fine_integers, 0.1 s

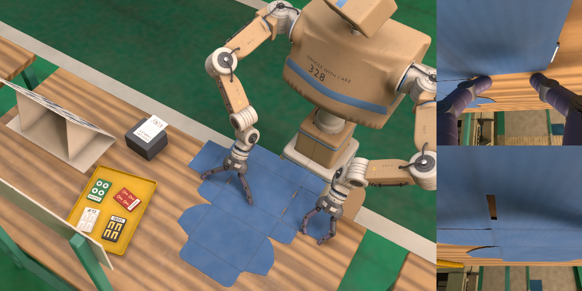R 539 -130 850, 64 9 -77, -10 99 3, 126, tips 0 -101 126, 0 101 129. L 496 211 866, 69 -2 -72, 3 100 0, 41, tips 0 31 148, 0 -27 148. Base. Camera 1230 369 2333, -46 -36 -81, -61 79 0
53883,-12987,84991,-1135,24412,806,12610,0,-10108,12632,0,10143,12914,49621,21055,86553,374,23810,-91,4123,0,3093,14777,0,-2690,14761,0,0,0

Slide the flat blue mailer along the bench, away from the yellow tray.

51990,-12773,84872,-1260,24408,965,12610,0,-10172,12630,0,10197,12839,46987,21110,86006,268,23985,-62,4153,0,2975,14675,0,-2850,14802,-18,8,1
